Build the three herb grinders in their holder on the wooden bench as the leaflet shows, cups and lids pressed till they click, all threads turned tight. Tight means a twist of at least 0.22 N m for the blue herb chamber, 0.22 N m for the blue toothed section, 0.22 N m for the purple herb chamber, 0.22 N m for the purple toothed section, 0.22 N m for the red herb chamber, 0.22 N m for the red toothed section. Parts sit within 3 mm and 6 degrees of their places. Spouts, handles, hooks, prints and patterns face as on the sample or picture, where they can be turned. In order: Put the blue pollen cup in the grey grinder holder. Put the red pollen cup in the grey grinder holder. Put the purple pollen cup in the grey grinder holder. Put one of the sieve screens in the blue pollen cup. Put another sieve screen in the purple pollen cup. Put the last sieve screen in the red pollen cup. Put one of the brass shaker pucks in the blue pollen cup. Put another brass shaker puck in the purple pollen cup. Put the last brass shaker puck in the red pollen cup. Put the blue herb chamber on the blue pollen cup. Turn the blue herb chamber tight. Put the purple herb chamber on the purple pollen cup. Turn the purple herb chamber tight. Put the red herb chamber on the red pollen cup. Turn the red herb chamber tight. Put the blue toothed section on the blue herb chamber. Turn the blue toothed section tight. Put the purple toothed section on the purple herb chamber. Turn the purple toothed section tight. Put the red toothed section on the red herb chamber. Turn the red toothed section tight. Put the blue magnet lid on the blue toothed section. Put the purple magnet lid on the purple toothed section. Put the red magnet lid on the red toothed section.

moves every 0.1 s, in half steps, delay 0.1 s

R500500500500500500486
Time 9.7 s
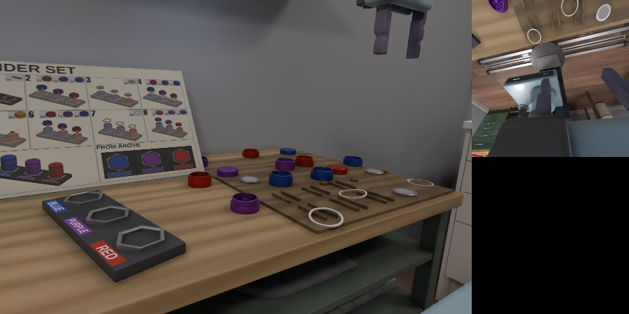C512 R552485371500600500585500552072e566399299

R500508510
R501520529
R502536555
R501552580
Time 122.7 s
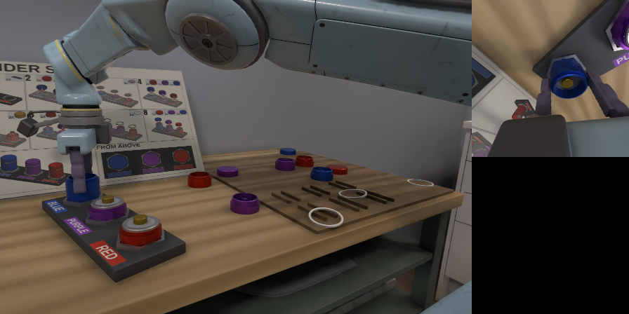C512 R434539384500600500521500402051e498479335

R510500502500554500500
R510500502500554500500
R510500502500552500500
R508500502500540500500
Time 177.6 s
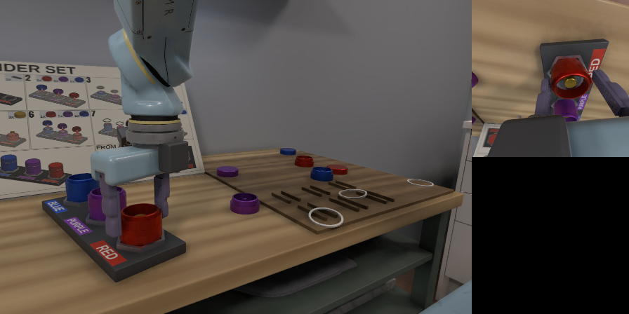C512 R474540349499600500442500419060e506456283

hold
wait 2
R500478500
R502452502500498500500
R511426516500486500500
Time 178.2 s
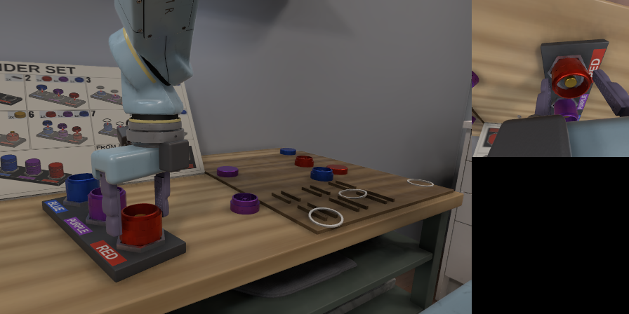C512 R475539349500600500442500419060e506454284

R523418537498468500500
R544446566498444500500
R559486587500426500500
R563508594500420500500
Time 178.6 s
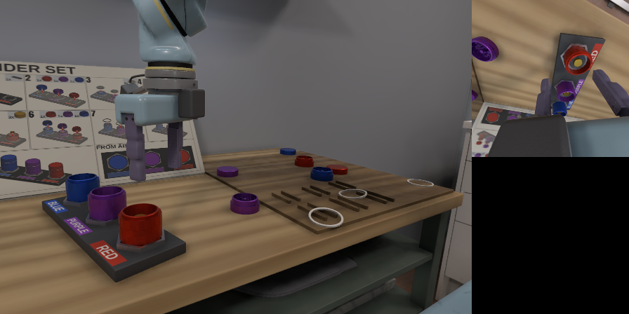C512 R480524357500600499463499407060e512441292

R564512590500418500500
R566514588500416500500
R567514584500416498500
R568514582500416498500
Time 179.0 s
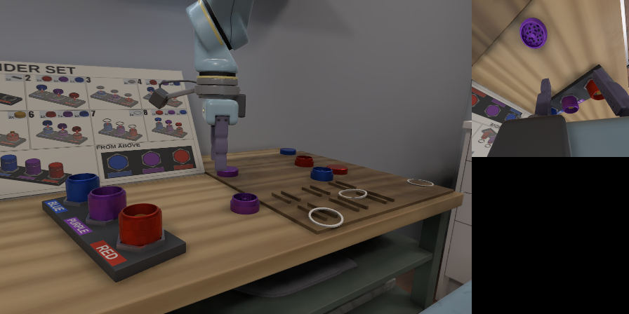C512 R494527377500600499524500403060e518432314

R568514578500416500500
R571514577500416500500e542488590
R571514573500418500500e543492584
R574514569500418500500e549494585
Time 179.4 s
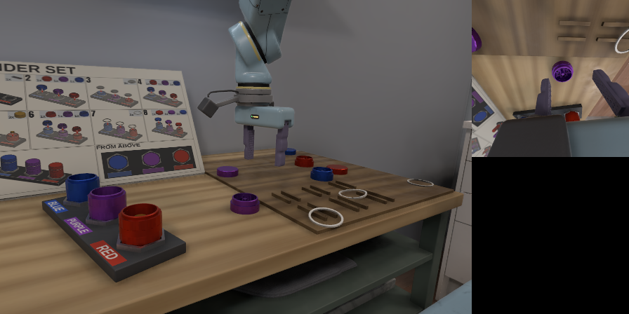C512 R509530395500600500577500436060e526429335

R578514570498418500500
R580514569500418500500
R582516569500416500500
R585514567500418500500
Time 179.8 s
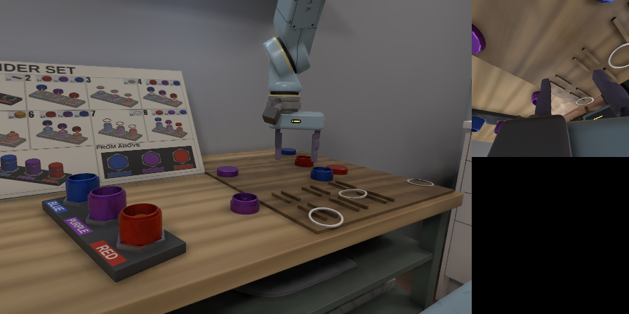C512 R525533411500600500600500492060e538427353

R582514563500424500500
R564510547500442500500
R543506533500462500500
R521502516500480500500
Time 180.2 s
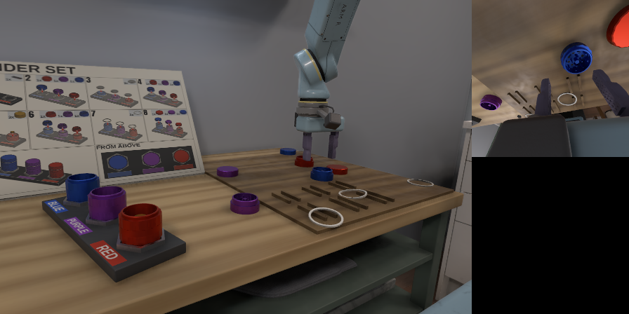C512 R542536424500600500589500545060e552428368

hold
R500500500
hold
R500502500
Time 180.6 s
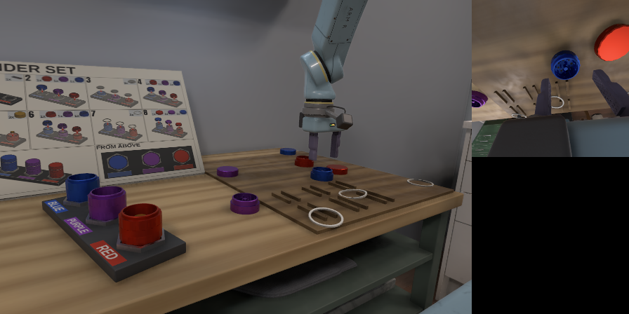C512 R545536426501600499585500553060e555429370

R498514498
R499526496
R501534496500502500500
R502534498
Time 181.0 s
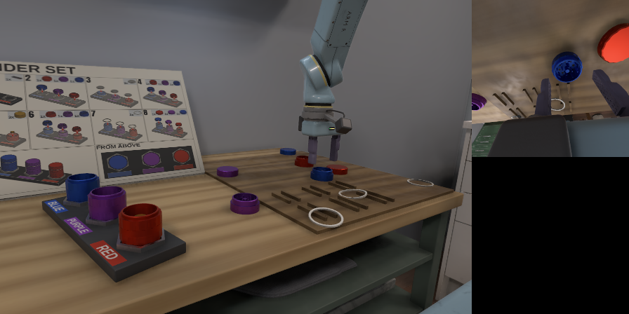C512 R544539426501600499585500553060e554430371

R502530498
R502522500
R502510500
R500502500500500500460
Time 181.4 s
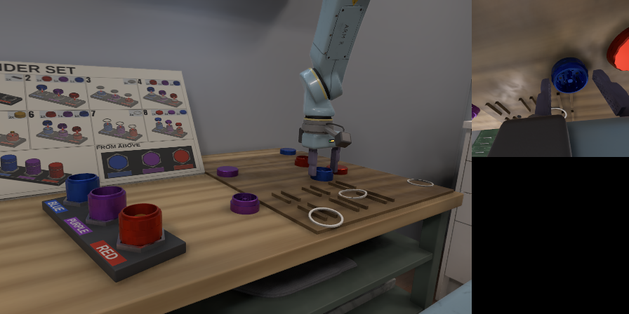C512 R545545426501600500585500552060e553433374

R500500500500500500460
R502500502500500500460
R502500502500500500460
R500500500500500500490
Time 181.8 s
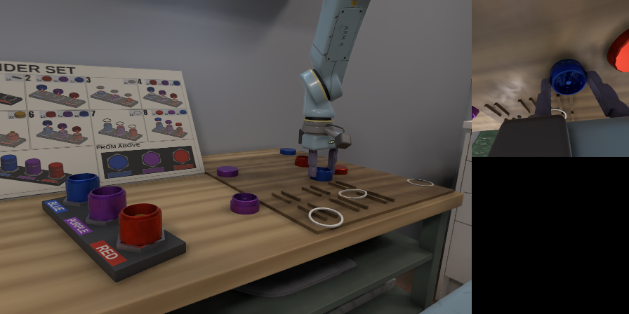C512 R545546426501600500585500553051e553434374

R500500500500500500490
R500500500500500500490
hold
hold
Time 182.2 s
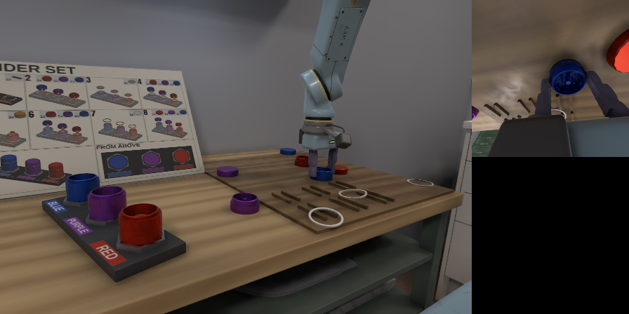C512 R545546426500600500585500553050e553434374

hold
R498478498500498500500
R489458494500490500500
R458454474502462500500e495470462
R426466453500432502500e486472458
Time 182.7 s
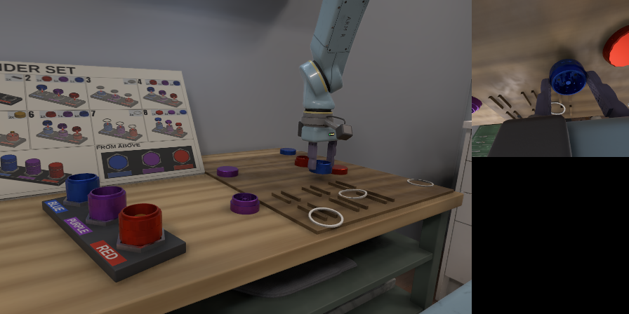C512 R543540425500600500582500558050e554431372

R408478441500412500500e483480464
R404486440500406500500e483486470
R403490442500406502500
R404490447500406502500
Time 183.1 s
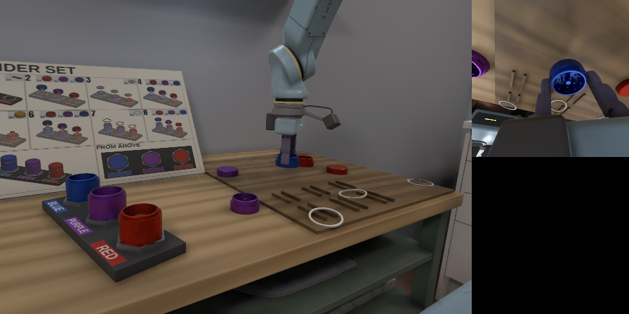C512 R524536412500600500529500596050e551426364

R404490449500404502500
R401490452500404502500
R404492457500406500500
R404490461500404500500
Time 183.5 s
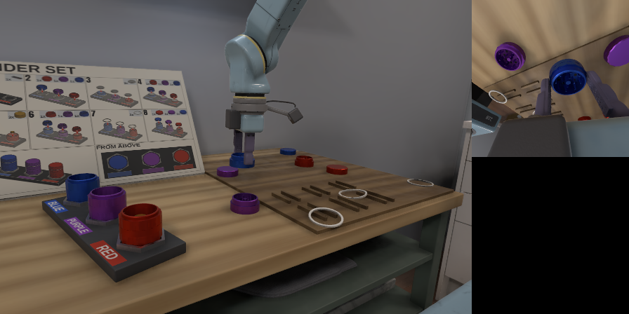C512 R503534401500600500459500591050e547427361

R399490462500404502500
R399490466500406502500e463528501
R394492469500406502500
R390492468500404502500
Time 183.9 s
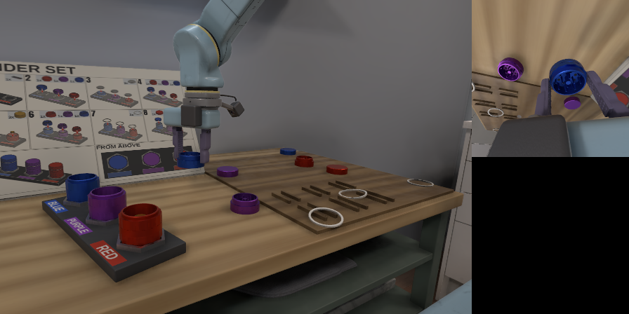C512 R481531393501600500409501541050e540432362

R391492473500406502500
R385490472502404502500
R385492472502408502500
R391492473500416502500
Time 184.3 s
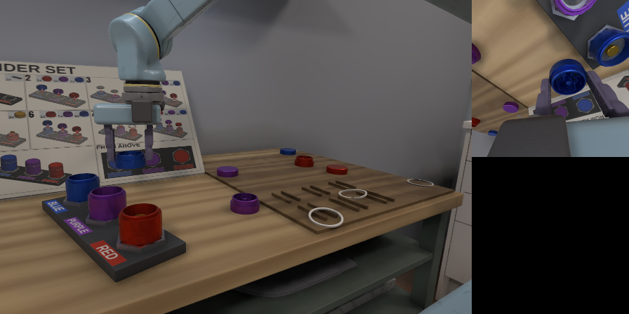C512 R457529386500600500404500470050e529443363

R414496481500434502500
R441496487500454500500
R471496494500476500500
hold
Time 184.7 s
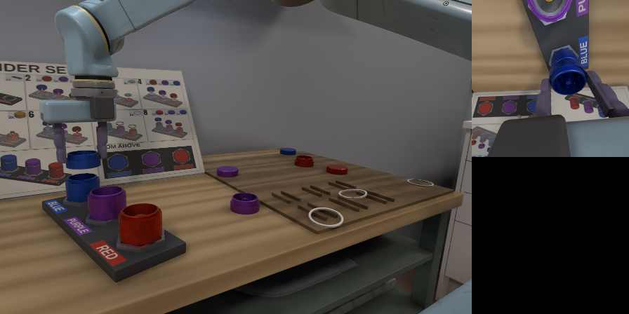C512 R440528382500600500426500433050e517457361

hold
R502500500
R500502500
R500508502
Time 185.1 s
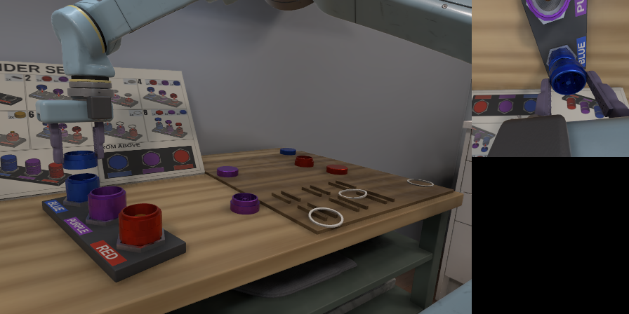C512 R440528382500600500427500432050e516459360

R499516504502500500500
R501520504
R500516502
R500514502
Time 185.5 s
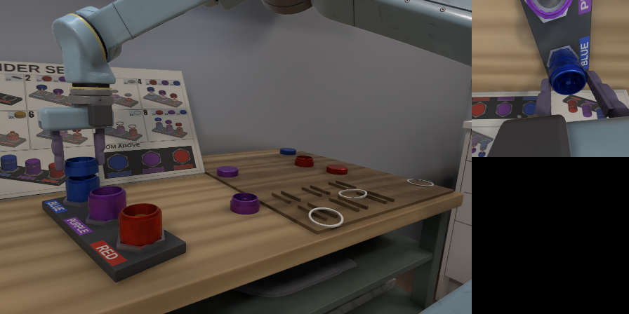C512 R440532383500600501427501432050e516460361

R500514500
hold
hold
R503502494498526500500
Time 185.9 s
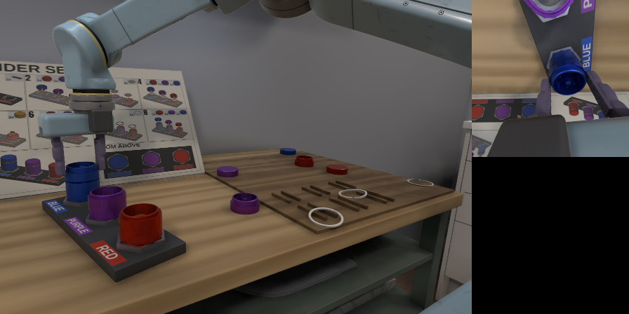C512 R440534383500600501427501432050e515461361

R508502489498554500500
R507504483498576500500
R506504481498590500500
R502504478498598500500
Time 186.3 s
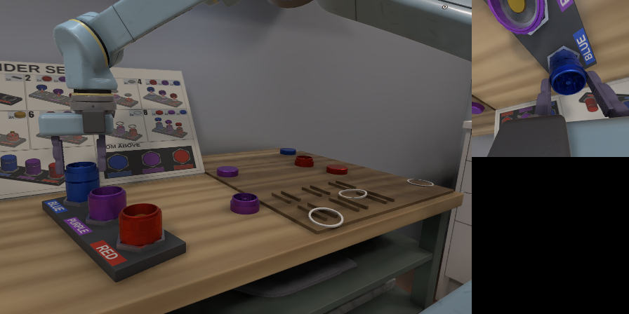C512 R441534380500600501405500469050e516458359

R498504477498600500500
R494504476498602500500
R490504478500604500500
R484506479500608500500
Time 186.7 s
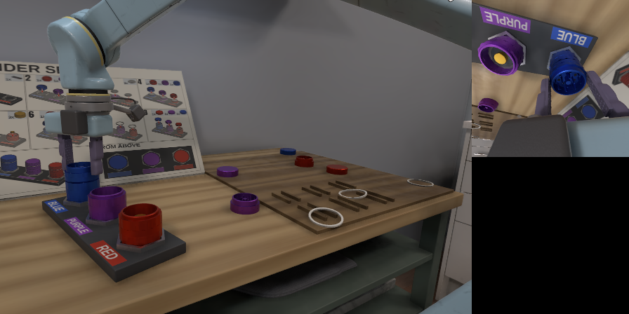C512 R441533376500600500409500542050e514455354

R481506482498608500500
R476506487498610500500
R473506491500612500500
R472506497498610500500
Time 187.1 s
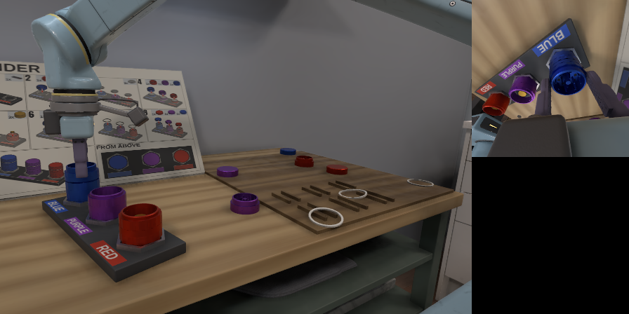C512 R438533372500600501469499595050e510456347

R471506503498612500500
R472506507500614500500
R473506513500616500500
R478506520498616502500
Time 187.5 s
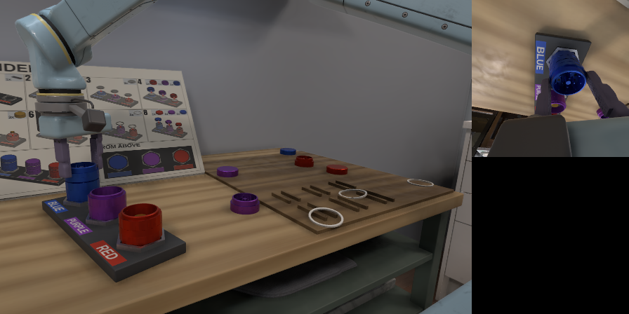C512 R432533372501600501551499586050e505462342

R481506523500612502500
R487508526500612500500
R493506527500610502500
R499508528500610500500
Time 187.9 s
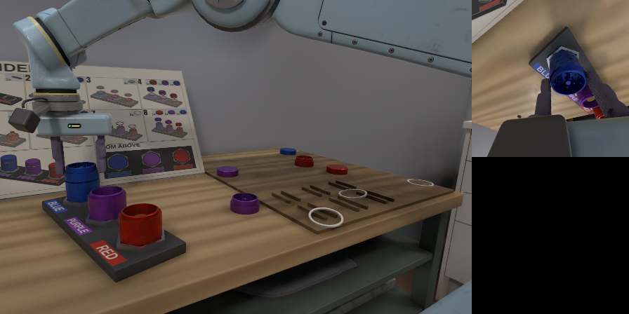C512 R429533376501600500598499519050e502471342

R503508529500612500500
R509508526500610500500
R514508523500608500500
R519508520500610500500
